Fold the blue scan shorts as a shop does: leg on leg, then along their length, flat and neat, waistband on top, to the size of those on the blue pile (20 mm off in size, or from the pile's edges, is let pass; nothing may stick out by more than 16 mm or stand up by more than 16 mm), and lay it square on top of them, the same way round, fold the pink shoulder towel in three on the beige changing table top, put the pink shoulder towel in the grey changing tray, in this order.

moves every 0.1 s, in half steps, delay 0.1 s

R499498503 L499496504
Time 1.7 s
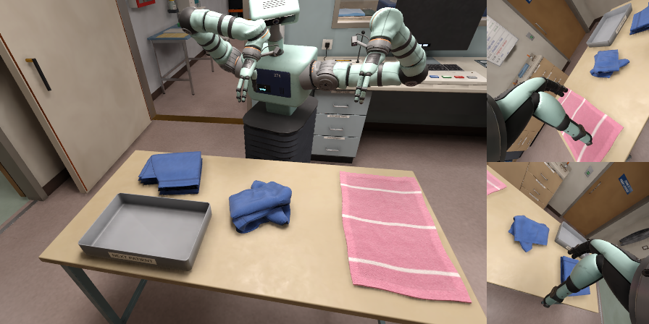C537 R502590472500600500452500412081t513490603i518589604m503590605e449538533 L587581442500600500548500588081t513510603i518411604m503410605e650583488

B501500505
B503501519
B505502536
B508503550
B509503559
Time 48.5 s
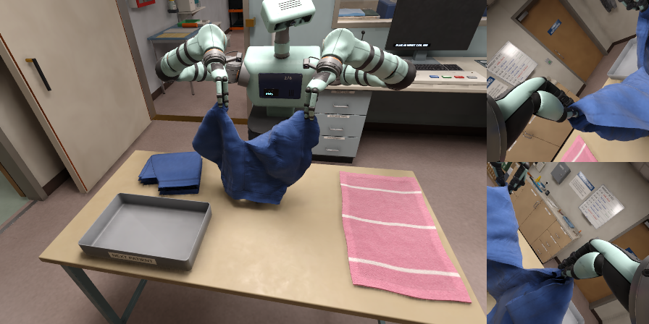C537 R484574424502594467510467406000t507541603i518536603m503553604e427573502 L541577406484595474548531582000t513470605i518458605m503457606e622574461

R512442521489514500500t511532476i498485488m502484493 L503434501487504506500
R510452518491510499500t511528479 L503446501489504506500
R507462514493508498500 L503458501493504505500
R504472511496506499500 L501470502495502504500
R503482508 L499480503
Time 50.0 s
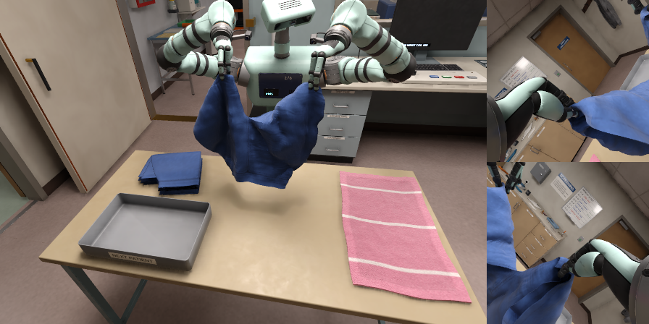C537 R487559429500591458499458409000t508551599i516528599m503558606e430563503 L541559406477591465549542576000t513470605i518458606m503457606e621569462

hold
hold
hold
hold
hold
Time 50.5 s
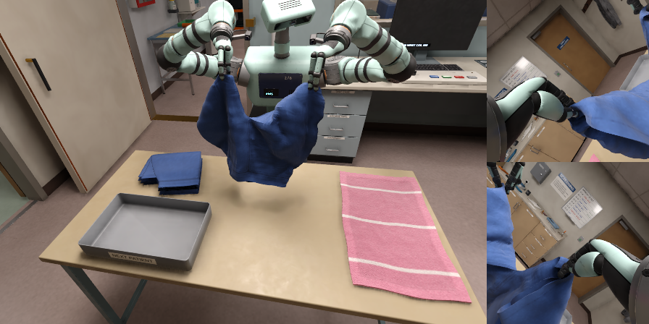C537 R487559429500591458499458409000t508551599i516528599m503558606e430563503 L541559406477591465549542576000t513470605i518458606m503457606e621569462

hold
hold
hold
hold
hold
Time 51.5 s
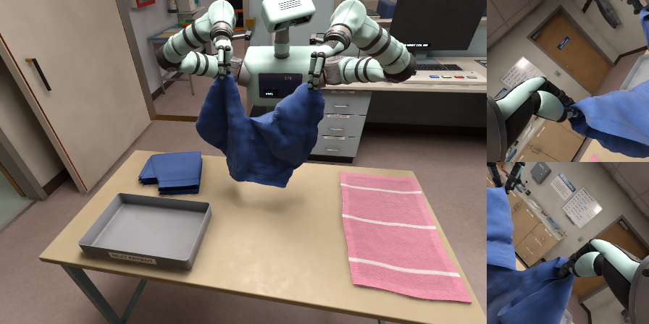C537 R487559429500591458499458409000t508551599i516528599m503558606e430563503 L541559406477591465549542576000t513470605i518458606m503457606e621569462

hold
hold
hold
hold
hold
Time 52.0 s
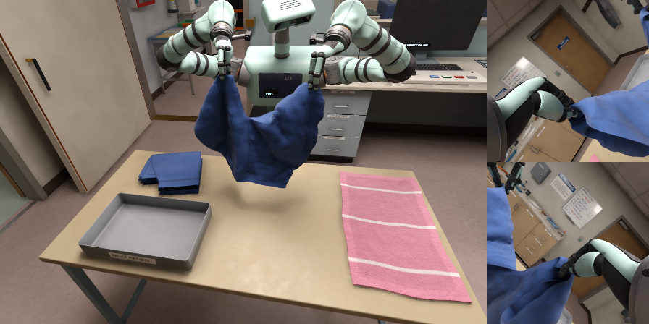C537 R487559429500591458499458409000t508551599i516528599m503558606e430563503 L541559406477591465549542576000t513470605i518458606m503457606e621569462

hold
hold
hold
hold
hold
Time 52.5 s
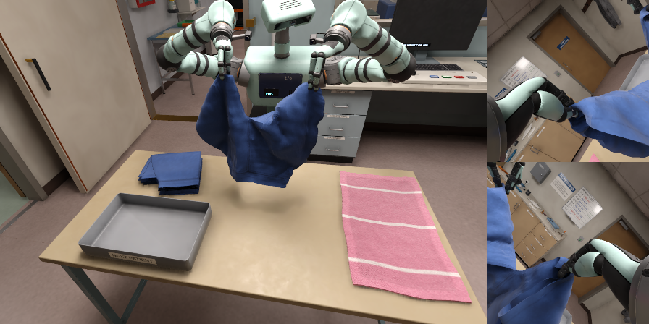C537 R487559429500591458499458409000t508551599i516528599m503558606e430563503 L541559406477591465549542576000t513470605i518458606m503457606e621569462

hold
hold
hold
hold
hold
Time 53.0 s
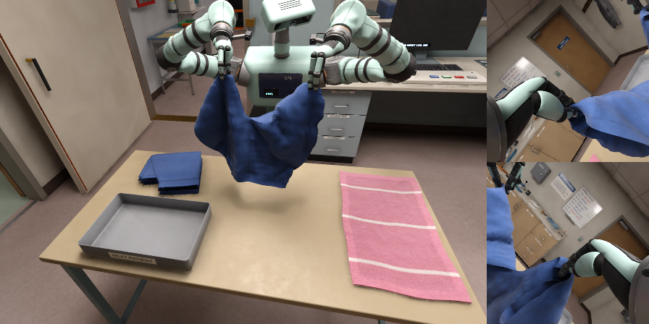C537 R487559429500591458499458409000t508551599i516528599m503558606e430563503 L541559406477591465549542576000t513470605i518458606m503457606e621569462

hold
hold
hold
R498496501 L497496497
R497498499 L494496487500502500500
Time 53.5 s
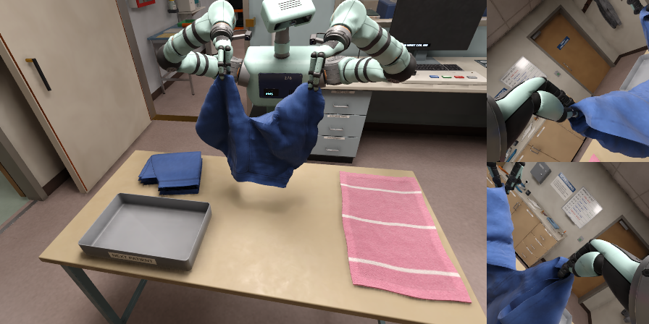C537 R487559429500591458499458409000t508551599i516528599m503558606e430563503 L541559406477591465549542576000t513470605i518458606m503457606e621569462

R494498494 L488498477
R489498487502502499500 L482500466
R488502483 L475500453501502497500
R486506479503500501500 L473504446
R484510478 L471508442500502500500
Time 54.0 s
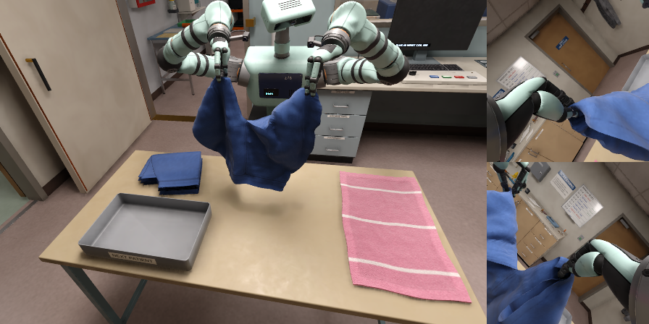C537 R484559426500591459498459409000t508551599i516528599m503558606e430564502 L537560397477591466551541576000t513470605i518458606m503457606e613569460

R485512480502500499500 L471512442500502500500
R487516481502500499500 L474516450501502497500
R488520485502500499500 L479518459499502498500
R492522488503500501500 L485520469500504500500
R494524489 L492524477502504499500
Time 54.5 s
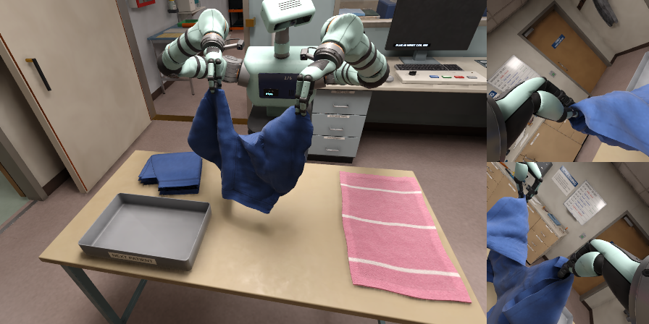C537 R480565420500592461498461408000t508551599i516528599m503558606e430568500 L529564382478592469554538575000t513470605i518458606m503457606e598570457

R497532492503500501500 L495534487501504497500
R499544496504500501500 L497544492501504497500
R499554498504500499500 L501552496502506499500
R501558497504500499500 L502560499503506497500e511532496
R504554501506500500500 L506556504503506497500
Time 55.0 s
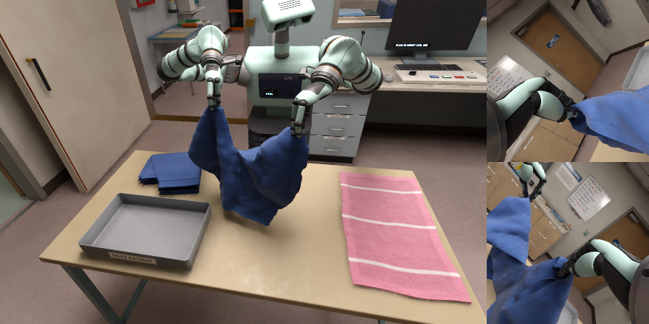C537 R479576417499593464498464407000t508551599i516528599m503558606e428574500 L527576377478593472558536573000t513470605i518458606m503457606e595576455

R509546507509500501500 L511546509505506496500
R519540517511498500500 L519540519505504496500
R526538527511498500500 L524538528505504496500
R533536533511498500500 L531536534505504496500
R537532538510498499500 L537534540505504496500
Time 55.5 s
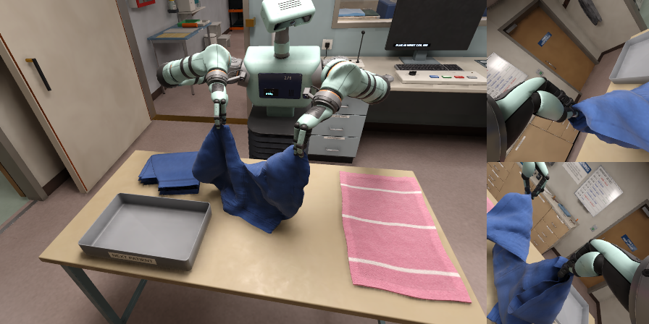C537 R482591420500596472499472404000t508551599i516528599m503558606e427578500 L531590380481595476562531572000t513470605i518458606m503457606e603583455

R540532543510498499500 L540534543507504495500
R543532544511498500500 L541532545507506495500
R541532545511498500500 L542530547507506495500
R540532543511498500500 L541532545507504495500
R537534540511500500500 L538534542505504496500
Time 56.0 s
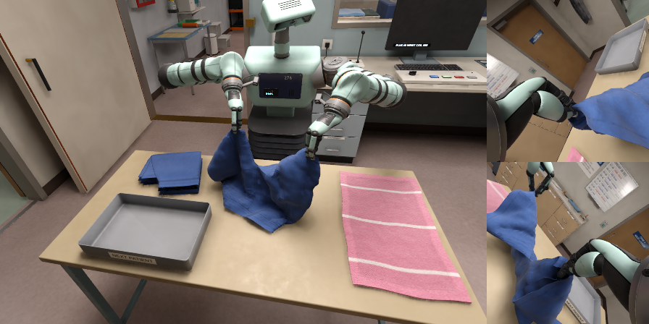C537 R493601431500598481501481402000t508551599i516528599m503558606e429578498 L542601392483597482566525571000t513470605i518458605m503457606e620589458

R534536537511498500500 L535536539505504496500
R531536536513498500500 L531536536506504494500
R531536534513498500500 L529536534506504494500
R531536534513498500500 L529536534506504494500
R531536534513498500500 L529538534506504494500
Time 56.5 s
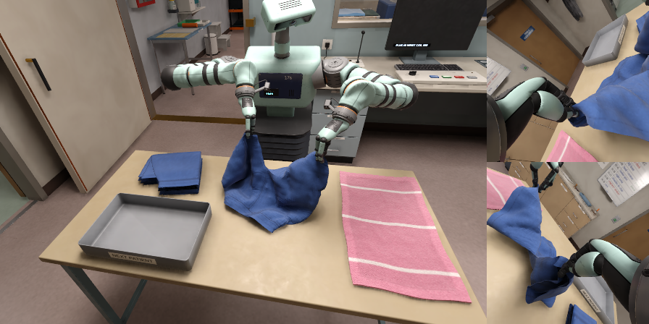C537 R503612441500600492502492400000t508551599i516528599m503558606e432579495 L551612402487598487570518569000t513470605i518458605m503457606e632593463

R531538534513498500500 L531538534505504496500
R529538534513498500500 L531538534505504496500
R529538534513496500500 L529538534506506494500
R528538533513496500500 L526538533506504494500
R527536529511498500500 L526534531504504494500t507454470
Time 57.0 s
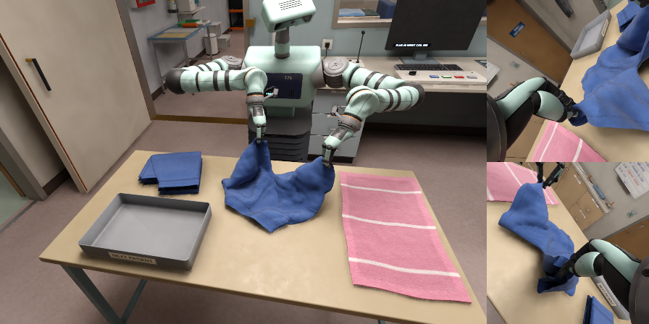C537 R511623451500600504505504400000t508551599i516528599m503558606e437581490 L560623411492599492573511567000t513470605i518458605m503458606e641596469

R522532528511498500500 L522530528505504496500
R519526525508498499500 L519526523505502496500
R515520518506500500500 L515520518503502497500
R508512512504500501500 L509512514
R505506509 L503504509m502516490
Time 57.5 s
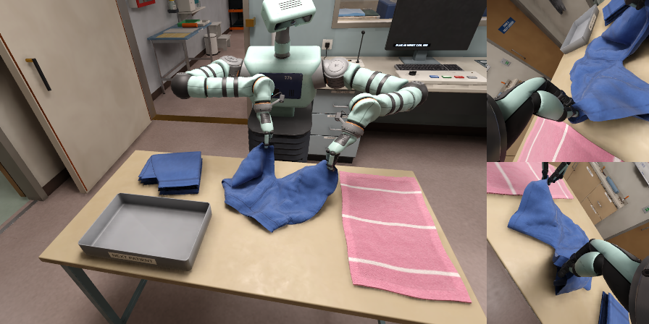C537 R518632457499599513506513401000t508551599i516528599m503558606e442584487 L566632418495600496575506565000t513470605i518458606m503457606e647598474

R502502506502500499500 L500498506501500497500
hold
Lm502516490
hold
hold
hold
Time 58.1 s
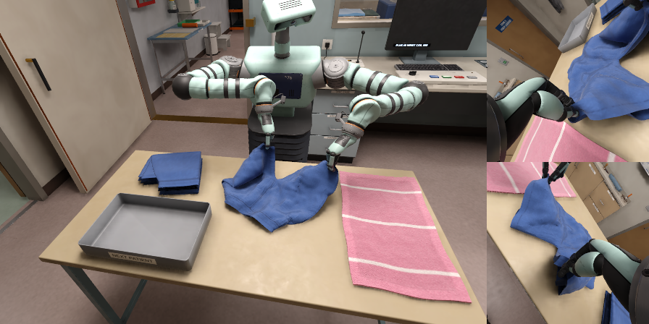C537 R518634458499599514506514401000t508551599i516528599m503558606e443585486 L567633419496600497575505565000t513470605i518458606m503458606e648597475

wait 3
R499498504t509522485i499490493m501485494
R498502505t506500499i501509504m501495497
R496506506t504471506i502532508m501507499
R494508506t502460505i502535505m501511499
R492512507500498500500t504456504i501529503m501513499
R491516510t503474501i500518500m500507500
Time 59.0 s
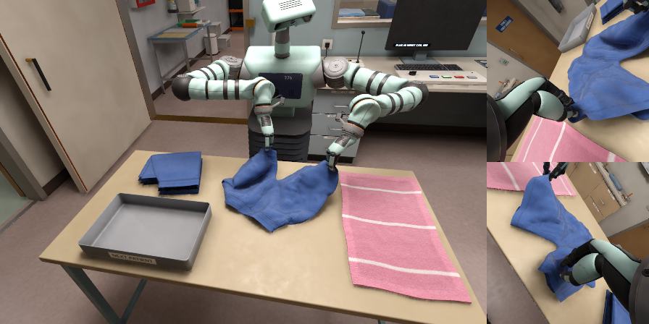C537 R518636459499599514506514401024t510525604i518557606m503566605e442586487 L567633419496600497575505565000t513470605i518458606m503458606e648597475

R493514509t502490500
R494512506
R496506506498500501500
R497502503
hold
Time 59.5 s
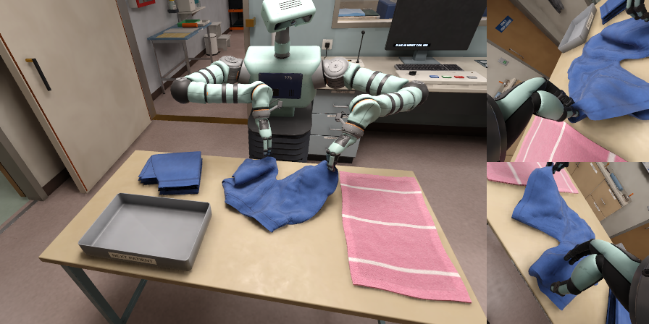C537 R516640460499599514507514401049t513509605i518569606m503570605e440589487 L567633419496600497575505565000t513470605i518458606m503458606e648597475

R499498503
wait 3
R497490503
R495482504
R492468503500498500500e491492505
R490454501500496500500
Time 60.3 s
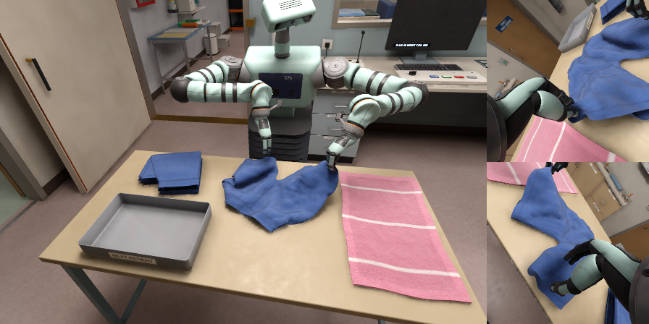C537 R515638460499599514507514401049t513509605i518569606m503570605e440588488 L567633419496600497575505565000t513470605i518458606m503458606e648597475

R484442497500496500500
R478434493500496500500
R476436487499494498500
R474440479499492498500
R471446470498492501500
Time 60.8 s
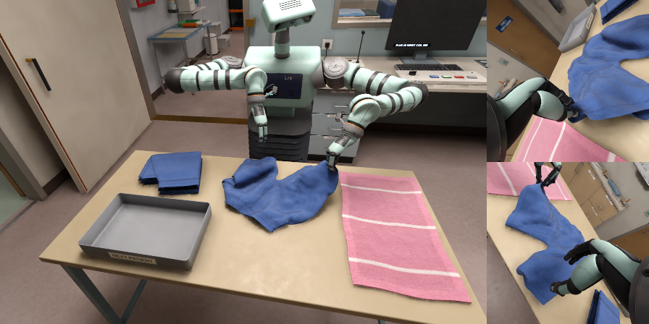C537 R511623458499599513511513402049t513509605i518569606m503570605e435580492 L567633419496600497575505565000t513470605i518458606m503458606e648598475

R465450461498492501500
R462454452497492499500
R458458445496492499500
R457466439496494499500
R459474438496494499500
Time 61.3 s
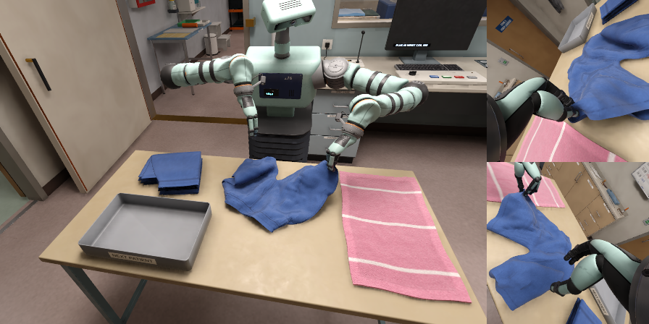C537 R501610446498599512520512403049t513509605i518569606m503570605e431578496 L567633419496600497575505565000t513470605i518458606m503458606e648598475

R465482447496494499500
R470490457496496499500e504524492
R481494471 L499496503
R490496484498498501500
R496496495
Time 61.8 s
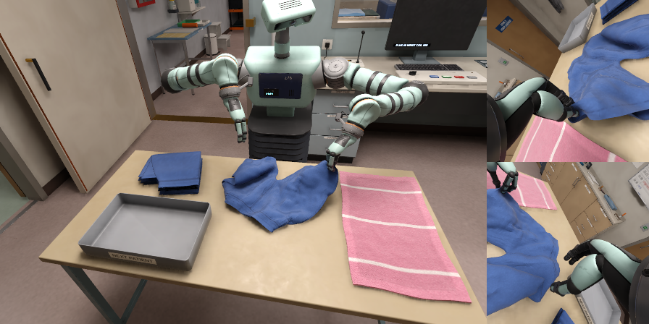C537 R493606432499600509524509403049t513509605i518569606m503570605e432582495 L566633419496600497575505565000t513470605i518458606m503458606e648597475

R498496501
hold
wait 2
L498498501500502500500 B500500501
L496498501 B500499502
L494496502 B501498504
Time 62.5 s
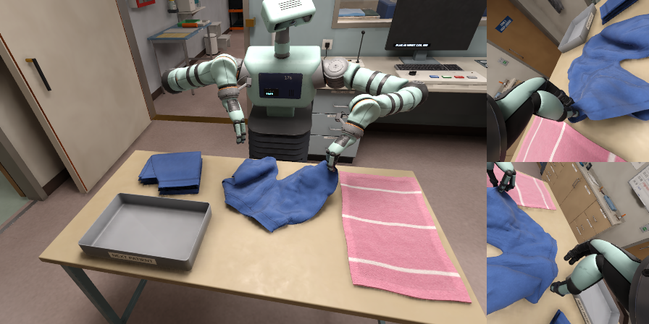C537 R492606430498600509525509403049t513509605i518569606m503570605e432582494 L567633419496600497576505565000t513470605i518458606m503458606e648598475

L492496501500502500500 B501497506
L489496500500504500500 B501496508
L488496502500504500500 B501496509
L487496500498504501500 B501495511
L487498498498506501500 B501494512
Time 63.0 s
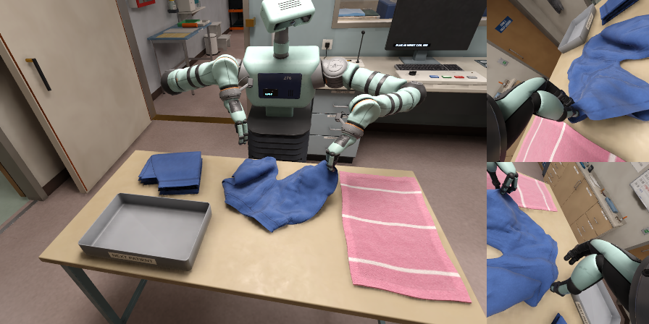C537 R494606429498600509527509404049t513509605i518569606m503570605e432582492 L566633419496600497576505565000t513470605i518457606m503458606e647598476

L485496499500506500500 B502494514
L481496500500506500500 B502493515
L480498498500506500500 B502492516
L478496499500508500500 B502492517
L478496499500508500500 B503492519
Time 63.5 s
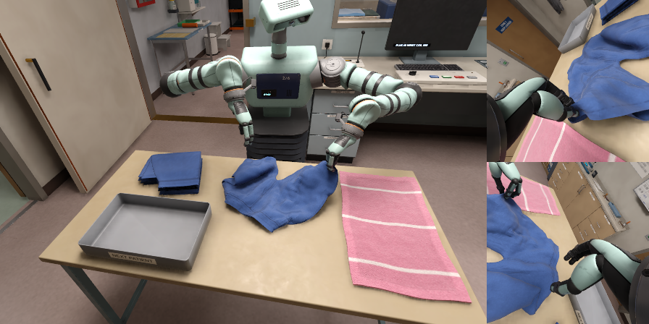C537 R498606426498600508532509406049t513509605i518569606m503570605e432582485 L566634419496600497576505565000t513470605i518457606m503458606e644600479

L478496497500508500500 B503491520
L477496495500508500500 B503490520
L473496497500508500500 B503490521
L474496498498508501500 B503490522
L474496498498510501500 B503490523
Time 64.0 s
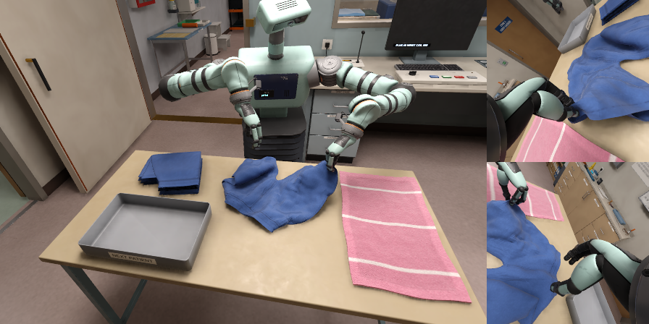C537 R503606423497600508539509409049t513509605i518569606m503570605e434582476 L566633419496600497576505565000t513470605i518457606m503458606e641601481

L473496497500510500500 B503489523
L473498497500510500500 B503489524
L472498497500510500500 B503489524
L473496497500508500500 B503489523
L473496497500510500500 B503489523
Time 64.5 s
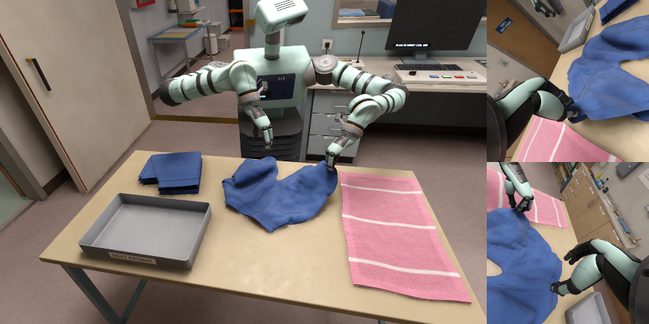C537 R510606419496600508548509412049t513509605i518569606m503570605e436582466 L566634419496600497576505565000t513470605i518457606m503458606e637603485

L473496497500510500500 B503489524
L474496498498510501500 B503489524
L474496498498508501500 B503489523
L473496497500508500500 B503490522
L475496496500508500500 B503490522
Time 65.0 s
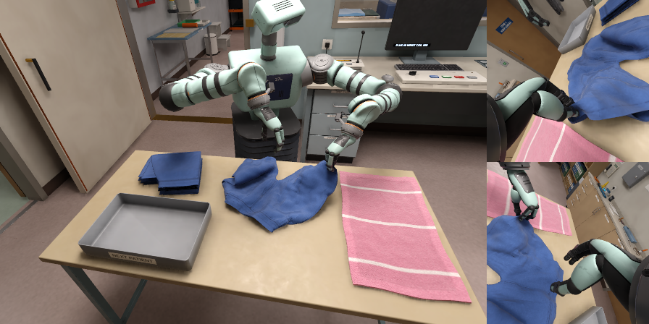C537 R517606416496600508555509417049t513509605i518569606m503570605e439582456 L566633419496600496576506565000t513470605i518457606m503458606e633604489

L478498497500508500500 B503490521
L478498499500508500500 B503491520
L477496500500508500500 B502492519
L480496498500508500500 B502492518
L480496498498508501500 B502492517
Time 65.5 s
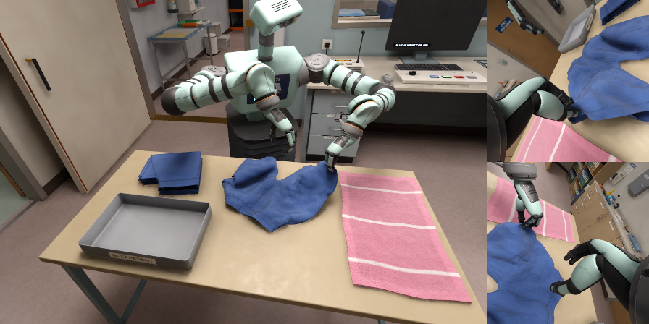C537 R524606414495600507562509422049t513509605i518569606m503570605e443582448 L566634419496600497576505565000t513470605i518457606m503458606e629604492

L482496498498506501500 B502492516
L485496499500506500500 B502493514
L485498499 B502494513
L487498500499504498500 B501495511
L490496501499504498500 B501496510
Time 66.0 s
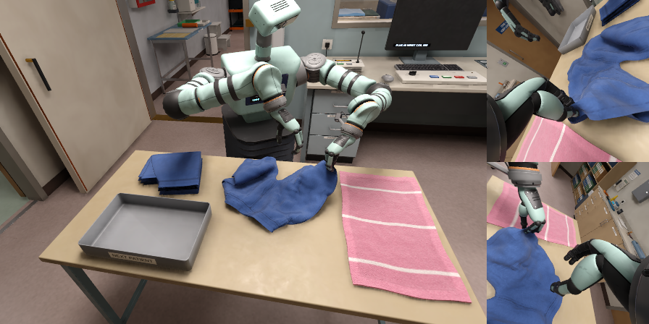C537 R529606412495600507566509426049t513509605i518569606m503570605e446582441 L566633419496600497576506565000t513470605i518457606m503458606e626605493

L490494501500504500500 B501496508
L492496501 B501497507
L494498500500502500500 B501498505
B501498503
L499496503
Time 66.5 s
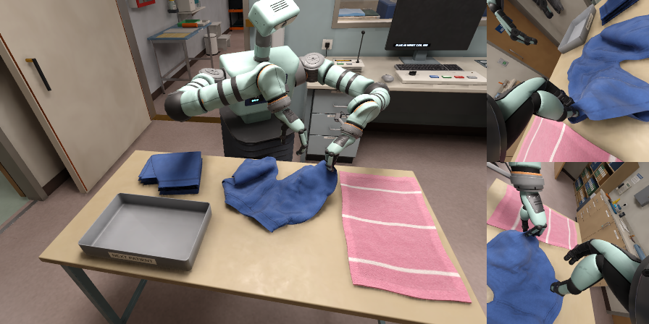C537 R532606412494600507569509428049t513509605i518569606m503570605e448582438 L566633419496600497576505565000t513470605i518457606m503458606e625605494

hold
hold
hold
hold
R497500499t500501500m500499500
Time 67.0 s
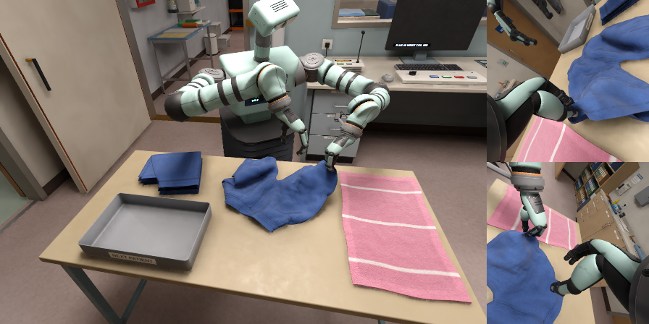C537 R532606412494600507569509428049t513509605i518569606m503570605e448582438 L566633419496600497576505565000t513470605i518457606m503458606e625605494

R494506496500502500500m500499500
R490512491497504499500t501512499i499493499m500496500
R486518484497504497500t500502500i500499500m500498500
R479528477497506497500t500508499i500495499m500497499
R476534472497508497500t499498500i501500500m500498500
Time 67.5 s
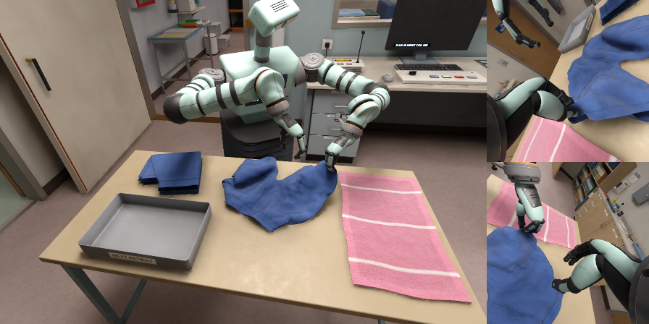C537 R530609409495600506567507426039t513515604i517565605m503568605e446585438 L566633419496600497576505565000t513470605i518457606m503458606e625605494

R472540467495508498500
R470544464495510498500i500501500
R470544464495510498500
R470544464494508496500
R470544464494510496500
